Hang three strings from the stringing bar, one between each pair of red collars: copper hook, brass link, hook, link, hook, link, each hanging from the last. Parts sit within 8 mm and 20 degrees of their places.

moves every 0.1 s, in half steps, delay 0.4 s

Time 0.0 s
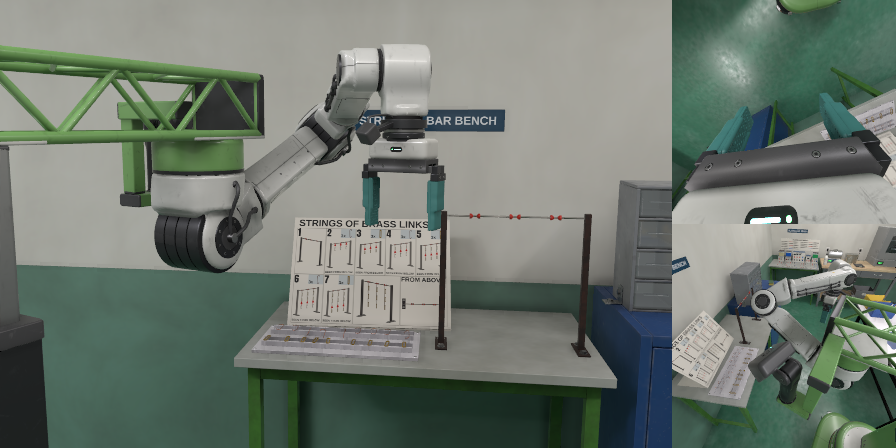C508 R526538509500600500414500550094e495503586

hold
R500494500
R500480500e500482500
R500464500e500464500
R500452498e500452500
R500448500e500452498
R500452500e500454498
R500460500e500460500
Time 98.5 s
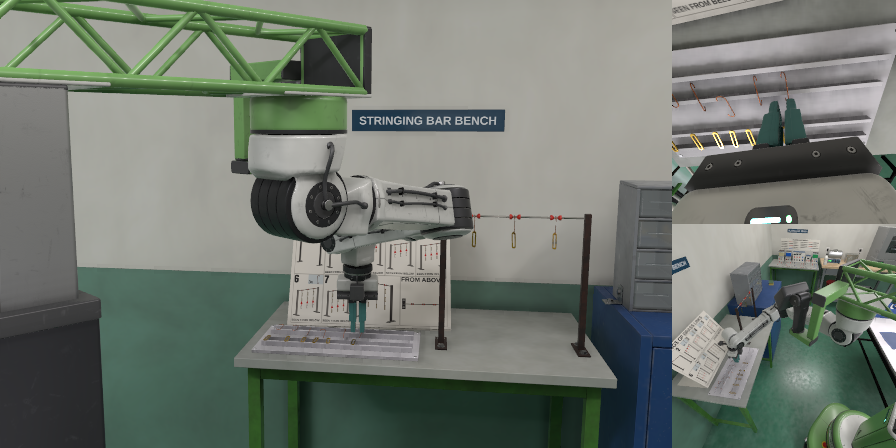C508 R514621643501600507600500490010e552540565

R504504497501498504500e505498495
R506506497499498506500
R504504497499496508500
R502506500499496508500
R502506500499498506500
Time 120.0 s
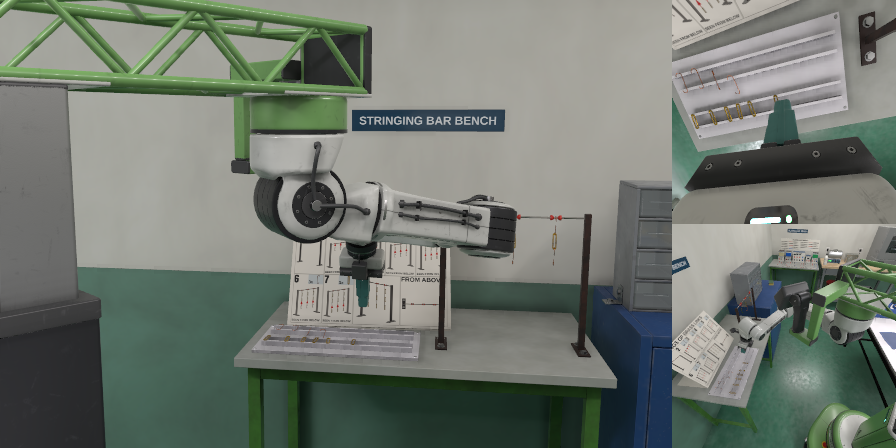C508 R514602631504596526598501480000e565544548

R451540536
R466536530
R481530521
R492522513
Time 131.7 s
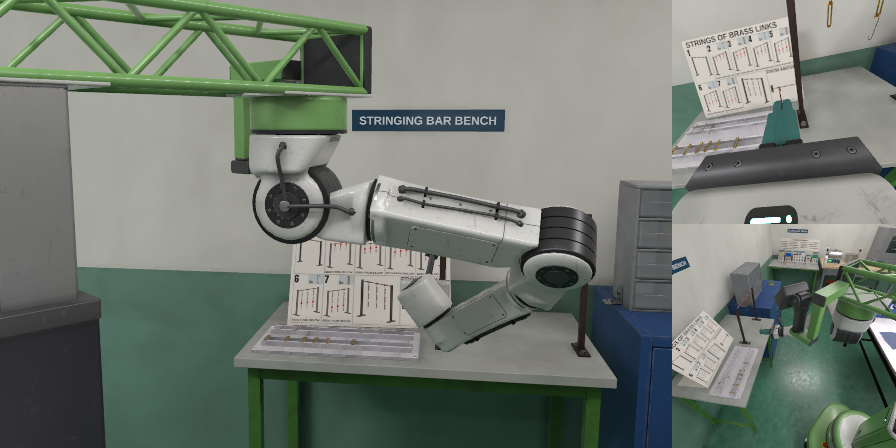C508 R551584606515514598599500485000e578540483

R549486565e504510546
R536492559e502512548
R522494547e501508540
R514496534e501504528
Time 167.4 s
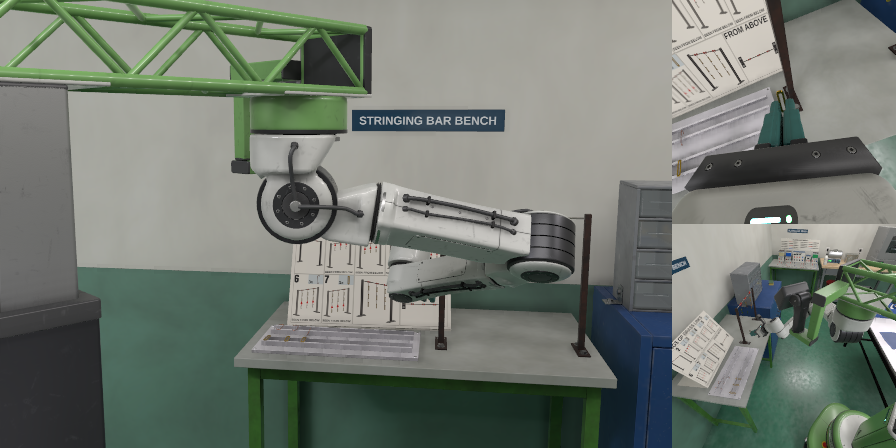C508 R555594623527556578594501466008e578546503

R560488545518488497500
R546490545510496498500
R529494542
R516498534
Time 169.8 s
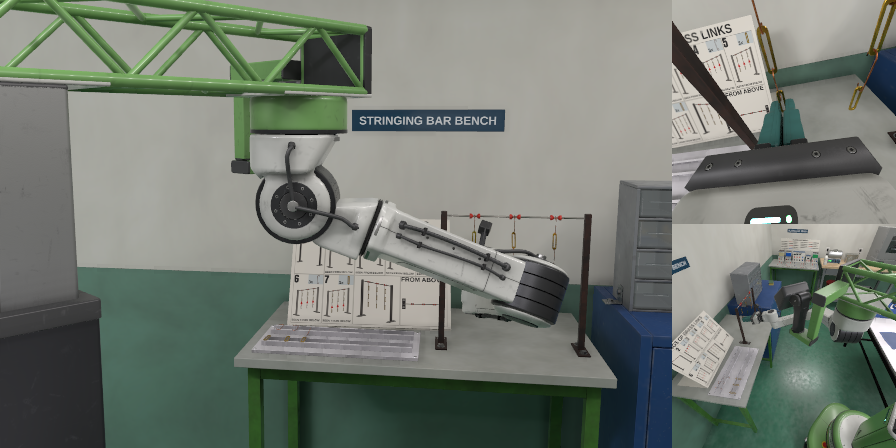C508 R581584641514526596599500485008e574561502

hold
hold
hold
hold
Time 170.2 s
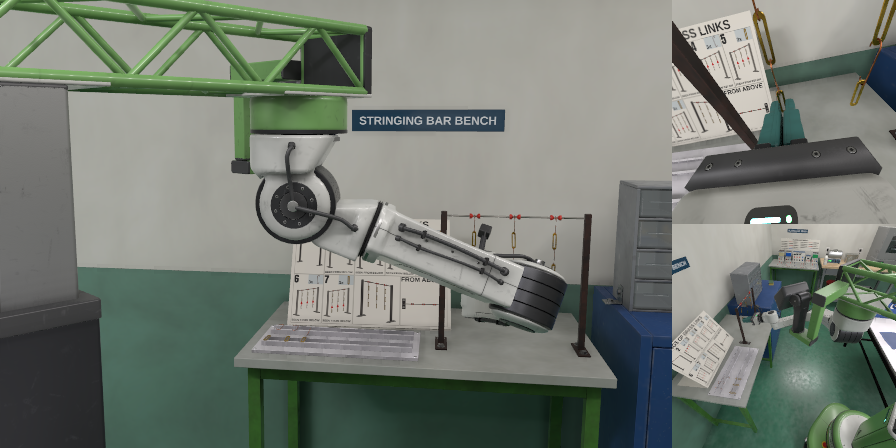C508 R581585641514526596599500485008e573563502

R500500498500500500511
hold
hold
hold
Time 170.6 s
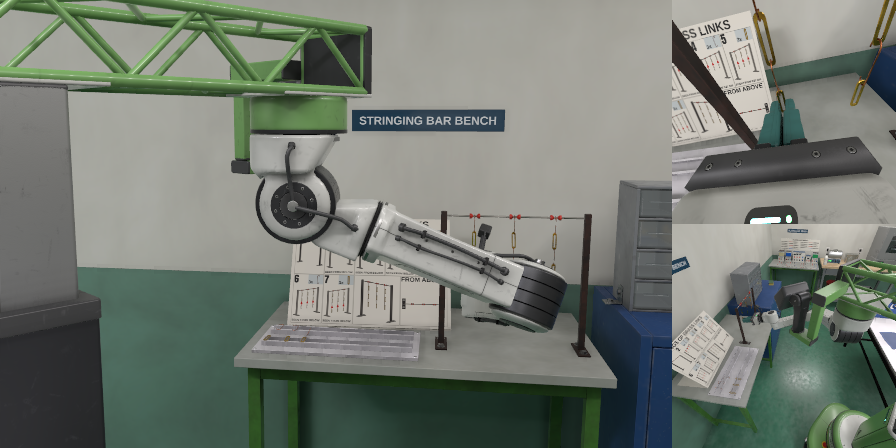C508 R581585641514526596599500485008e573563502

R500498500
hold
R497498494
R493498481
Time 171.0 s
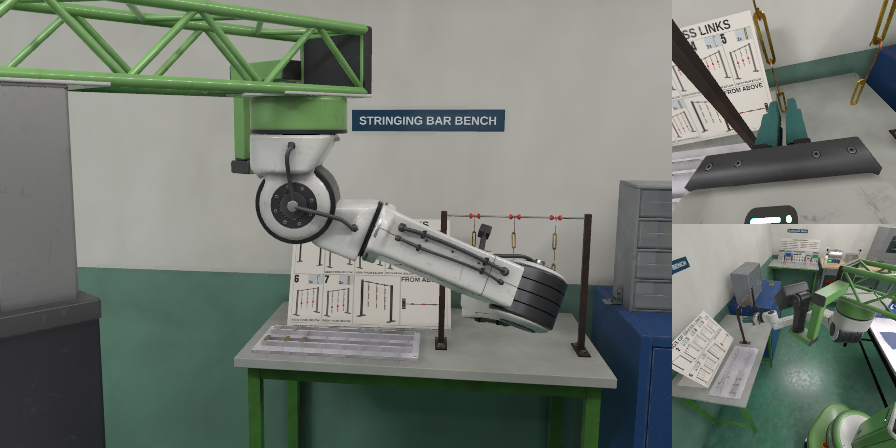C508 R581585641514526596599500485016e573563501

R486498466
R472498454496502501500
R453504451490506502500e511468466
R432510455483512505500e518448487
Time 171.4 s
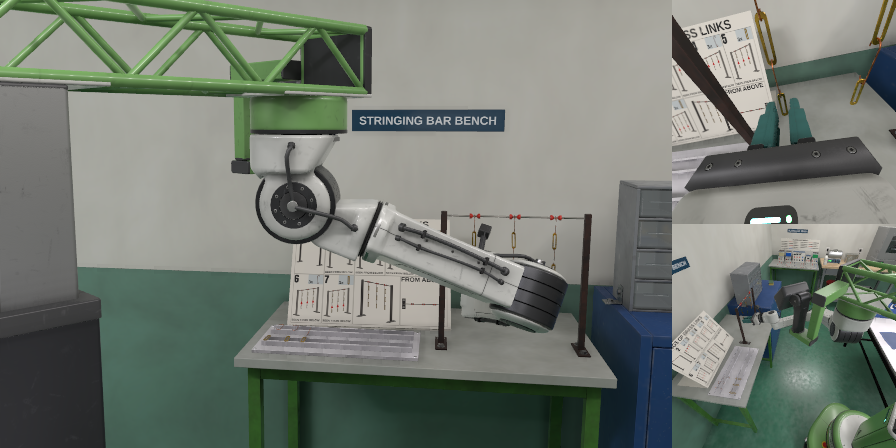C508 R580585640514526596599500485019e573563501

R415516461475516508492e521438517
R406520473469520509500e522432549
R408522483467520510500e517434576
R409522491465518512500e507444594
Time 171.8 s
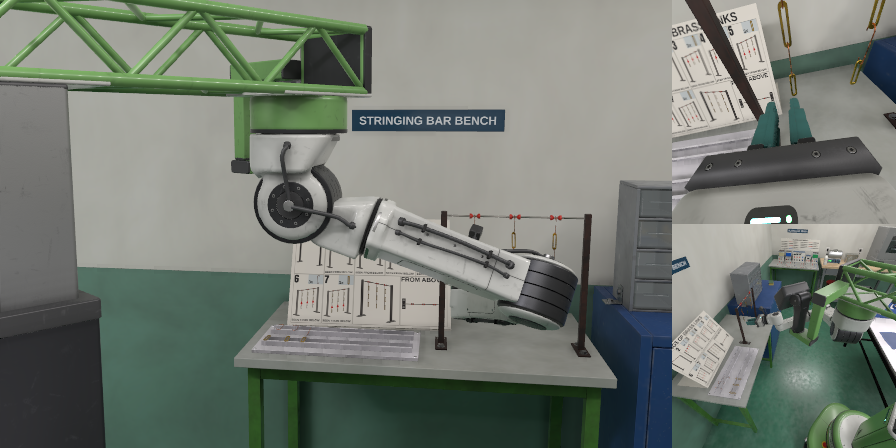C508 R573586631517530594598500482019e574560494

R412520496466516514500e500452597
R413522500466512516500
R413520502466508516500
R414522506464504516500
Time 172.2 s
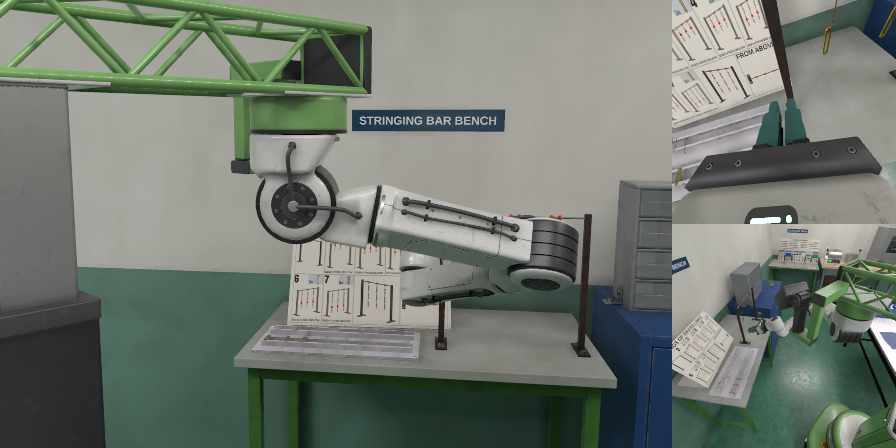C508 R554590626526550582595502469011e578547502

R414520508464498518500
R417522512464494518500
R419522513466490516500
R419522515468486515500
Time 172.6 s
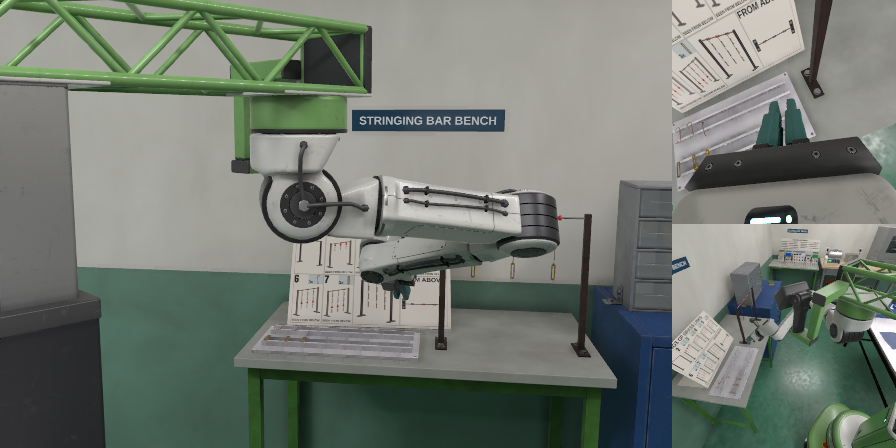C508 R536594626525571566592504461011e577538521

R422522517468482515500
R424524521468480513500
R421528525469478511500
R420532530471478511500
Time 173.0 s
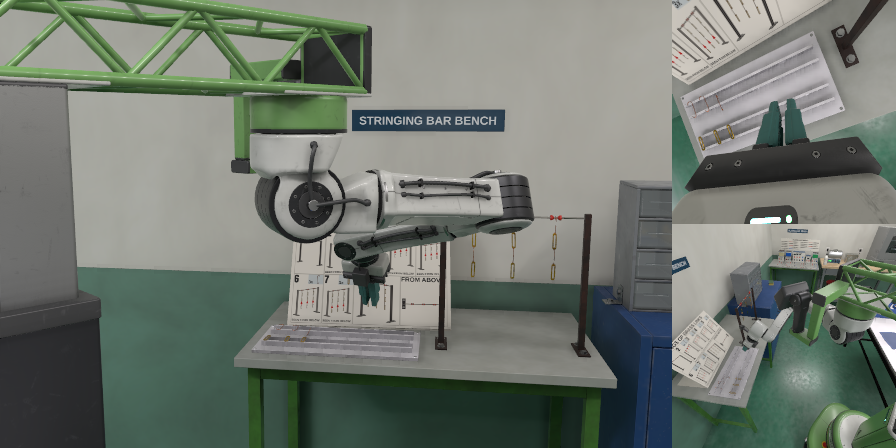C508 R518599629512588546593506465011e571532539

R421536535471478509500
R428540540475478506500
R434542543481482505500
R448542541488490504500e437526549
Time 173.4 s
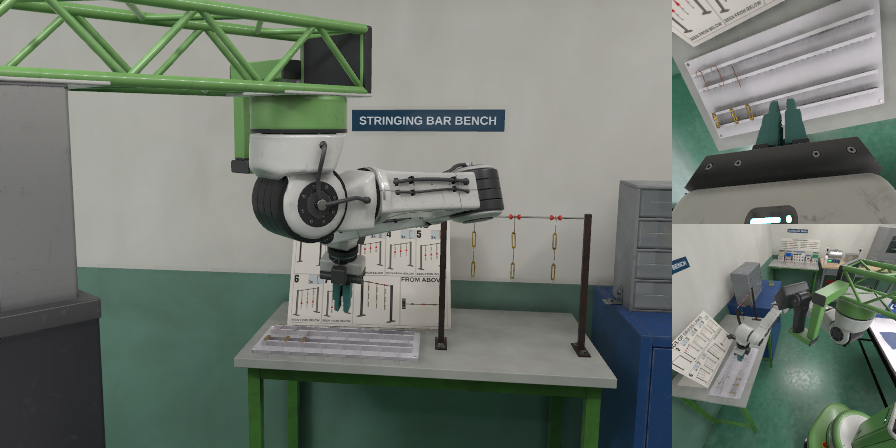C508 R502605633498597526597508477011e562530555

R463538534e449522537
R480532526e469520519
R491524518e480518511
Re491508506
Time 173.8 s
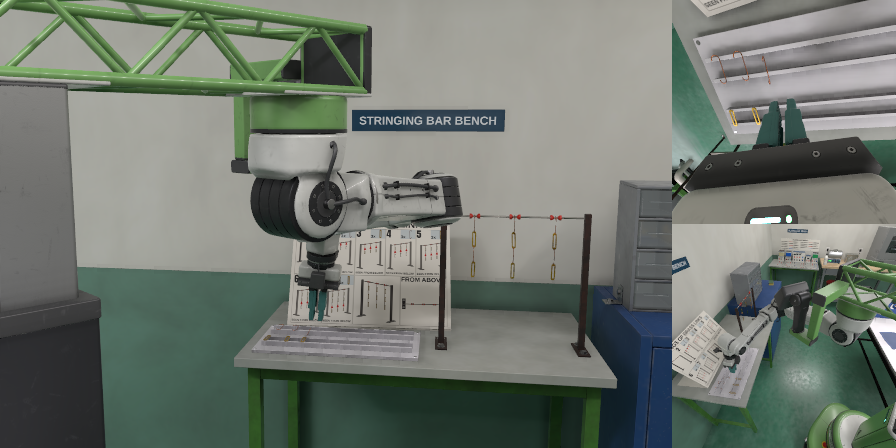C508 R487614642491599509599510490011e547534570

hold
hold
hold
R500506500
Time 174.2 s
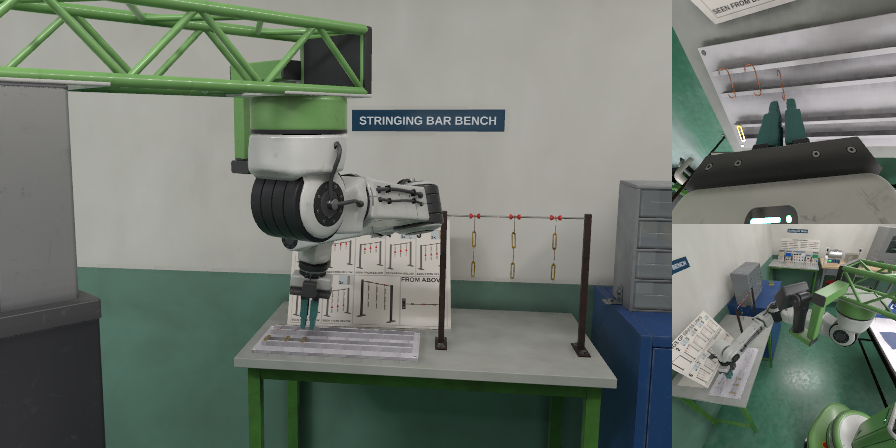C508 R483620647491599507599510490011e539539576

R502514500
R502516500
R500514500
R498512500
R498510500
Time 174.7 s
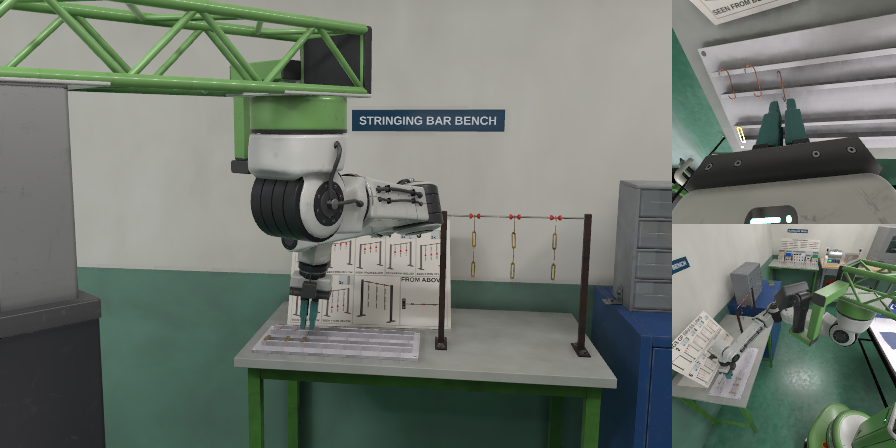C508 R483621647491599508599510490011e538539576

R500508500
R500506500
hold
hold
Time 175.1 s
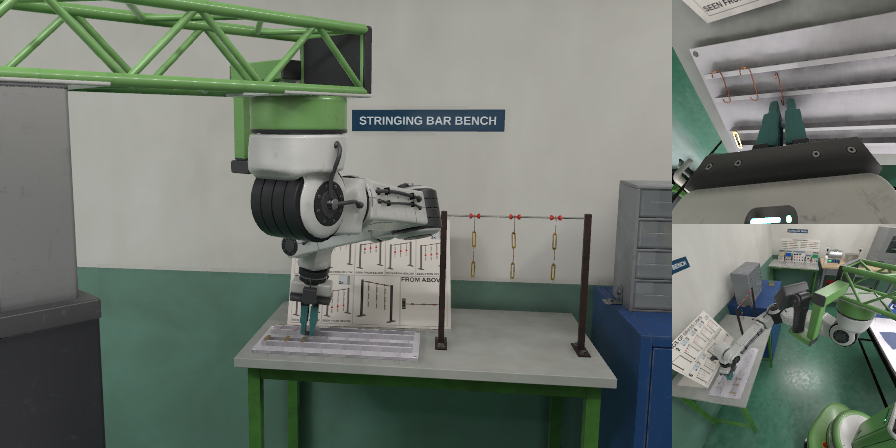C508 R483624647491599508599510490011e538541576

R500500500500500500490
hold
hold
hold
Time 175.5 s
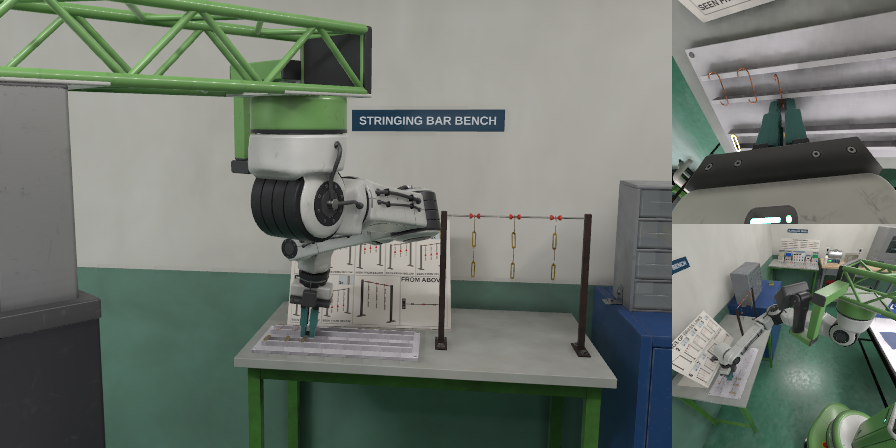C508 R483625647491599508599510490011e538542576

hold
hold
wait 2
R500496498
R501486496
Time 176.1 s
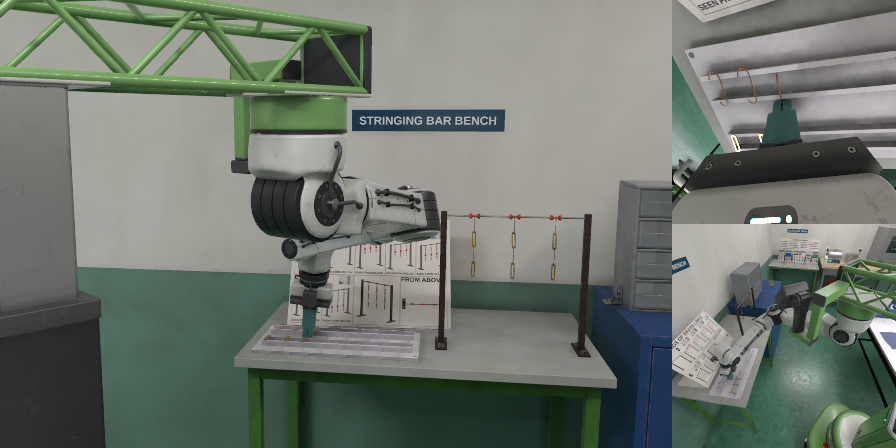C508 R483625647491599508599510490001e537542576

R507472491
R519464479502500500500
R528462463e546468472
R546462448508496499500
R561466437514490498500
R576474435520486497500
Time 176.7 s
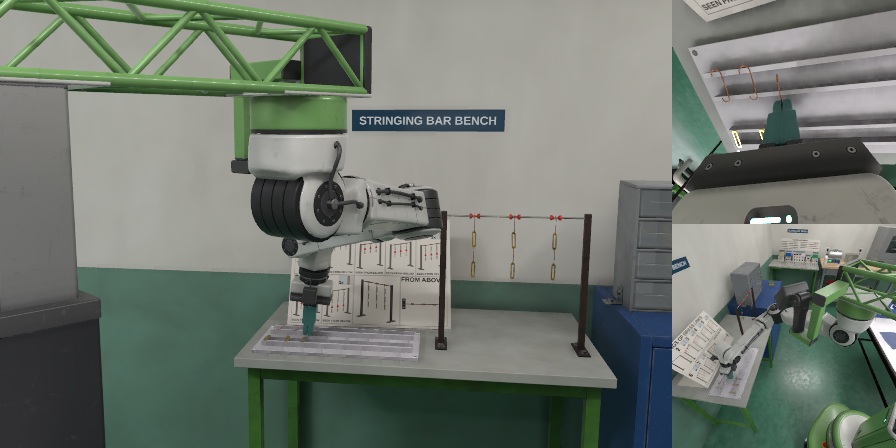C508 R484623647491599508599510490000e539541575

R583478436524486498500e587486398
R589482441526486498500e584486385
R594484446528484499500
R598486453533484501500
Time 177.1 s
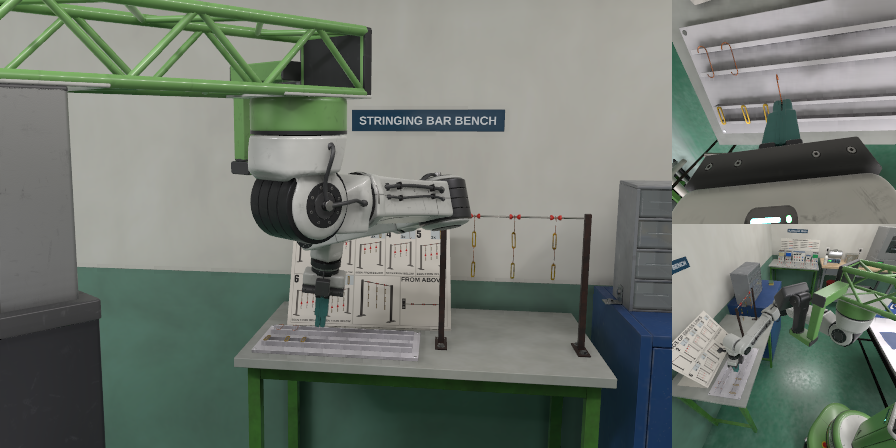C508 R493615636492599514599509494000e552535565

R601482461535486500500
R602486465535488502500
R605488470537490502500
R607486474539494504500
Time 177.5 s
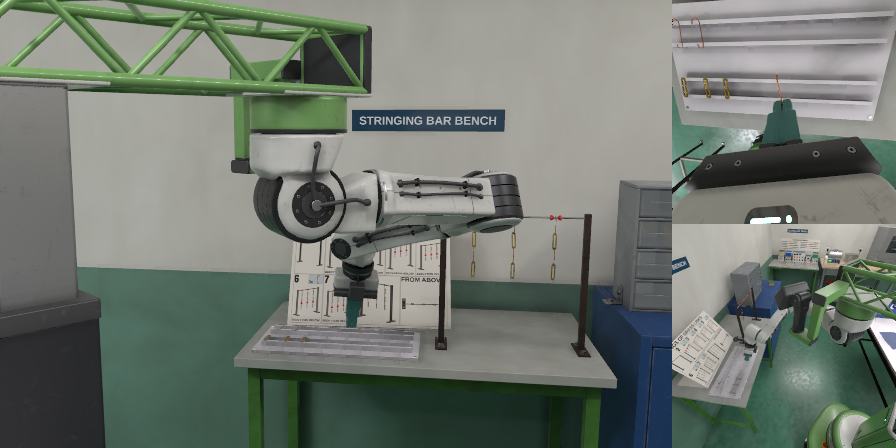C508 R512611624491595531599508507000e570533541

R608488478539498504500
R610488482539502504500
R609488484537506504500
R610486488537512504500
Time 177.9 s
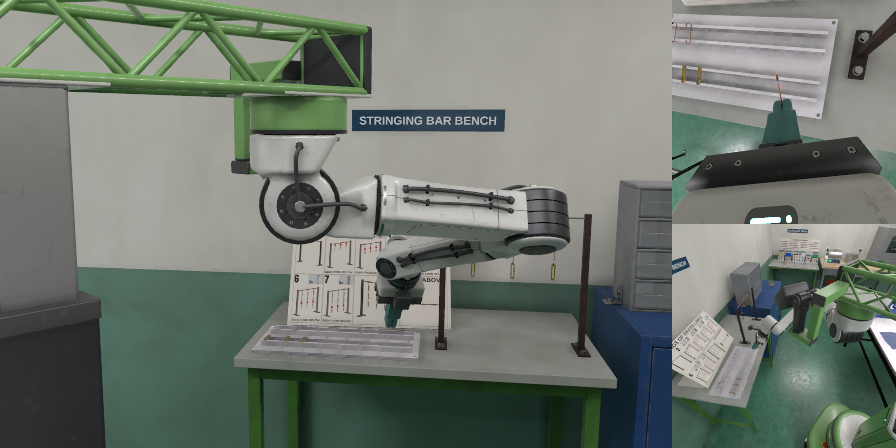C508 R533608616486583554598505517000e579537511

R608488492537514504500
R609488496537516502500
R609488498537520502500
R612488502535522500500
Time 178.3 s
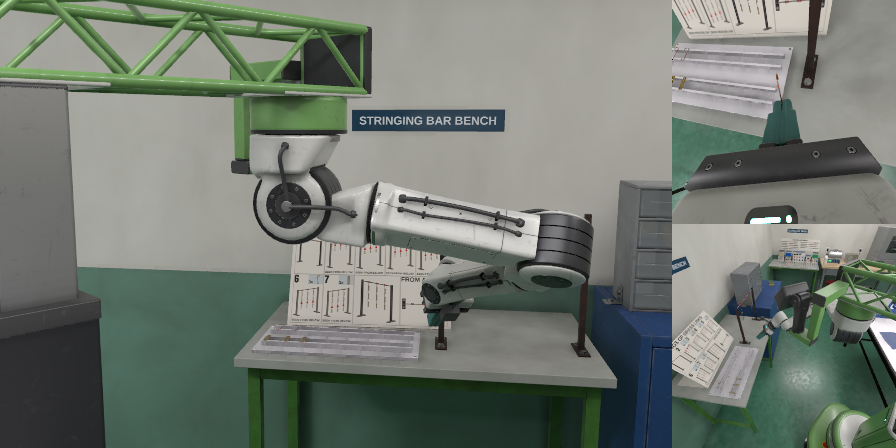C508 R556605612485565575598503518000e578544487

R615488507532522499500
R616488515530522497500
R615488521528522497500
R608490529522518498500
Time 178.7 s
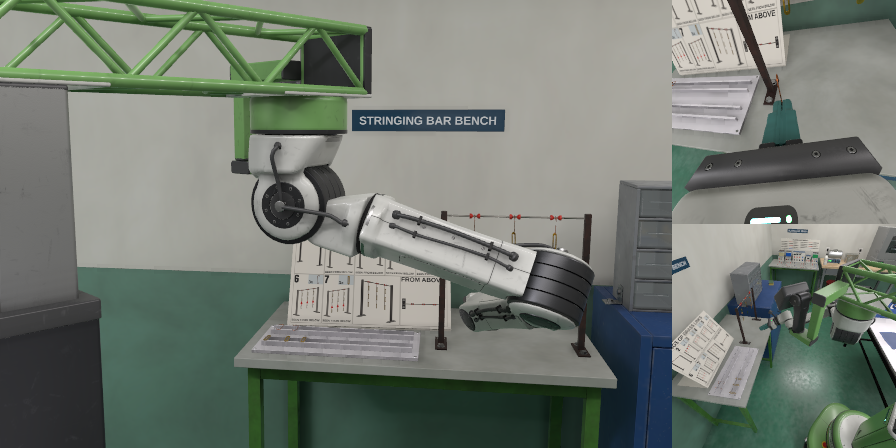C508 R579602611494542590600501507000e572556476

R599492534516514497500
R578492542
R558494543
R537492540
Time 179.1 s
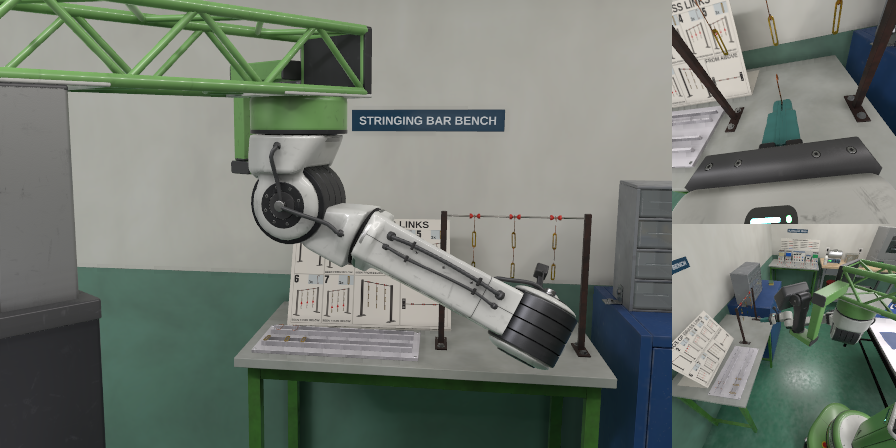C508 R604600613508521597600500491000e568569479

R520496533
R508498521
R501498508502500500500
hold
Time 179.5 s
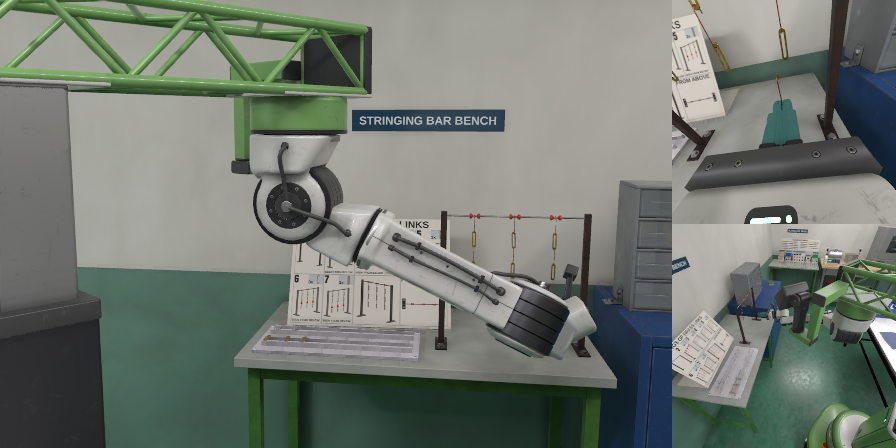C508 R621599621514514598599500486000e571568492

R500500500500502500500
hold
hold
hold
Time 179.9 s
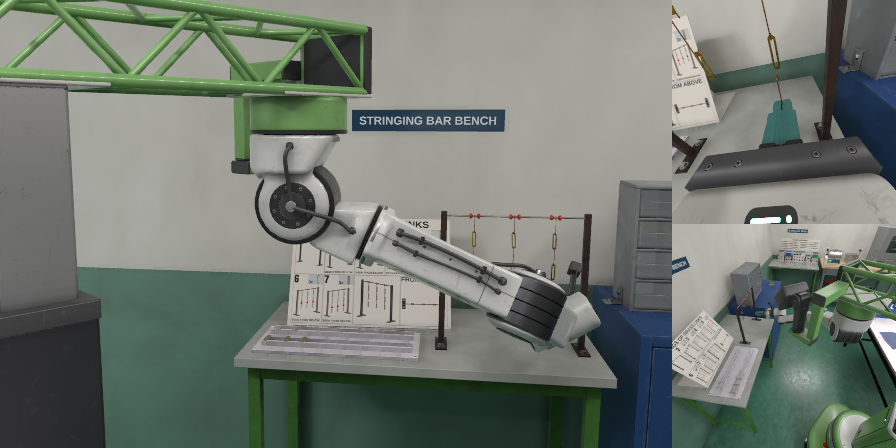C508 R624598625514514598599500486000e571566499

R501486508
R503474516
R503476520
R501490518
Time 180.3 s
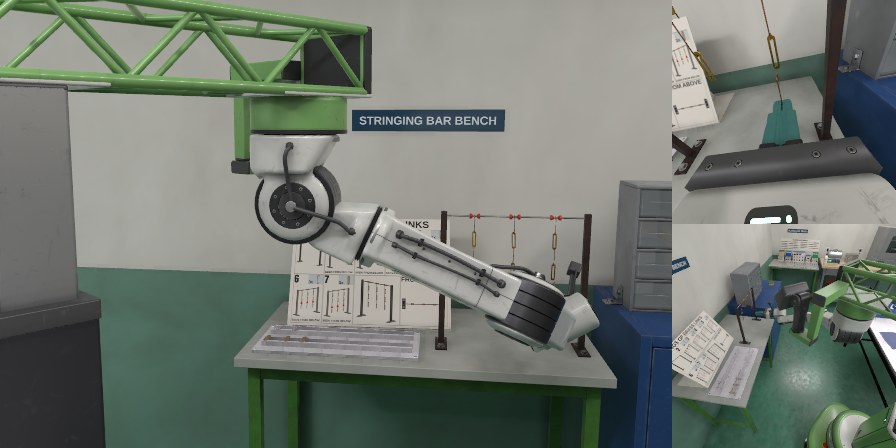C508 R624598626515514598599500485000e571567498

R500496514
R502498510
R502500512504500499500
R500502512508500499500
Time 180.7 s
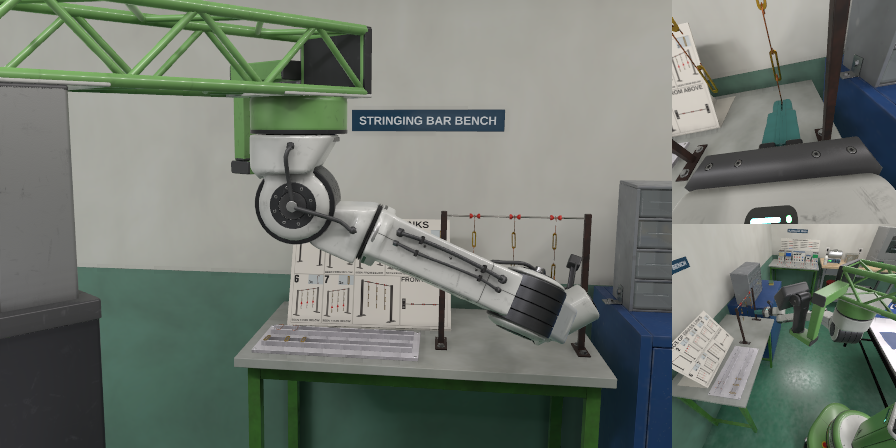C508 R624595628515514598599500485000e572565500

R499508508510500498500
R501510506514500498500
R501510506516500497500
R501512504514500498500
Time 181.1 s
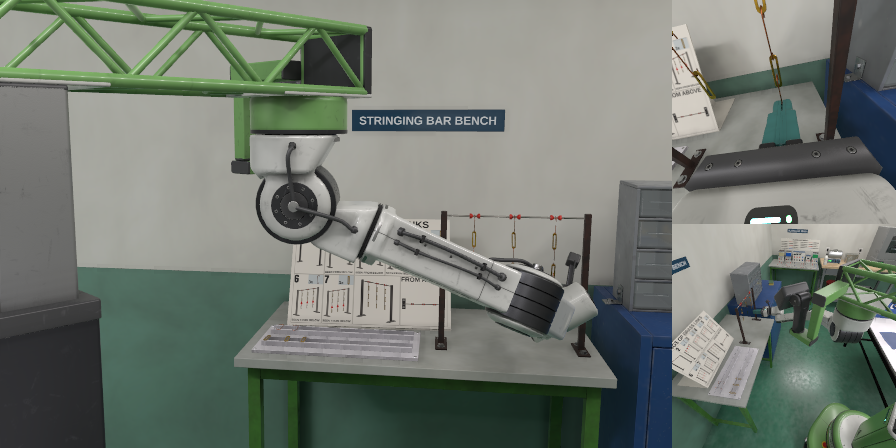C508 R625594631515513598599500485000e572565503

R500508502510500498500
hold
hold
hold
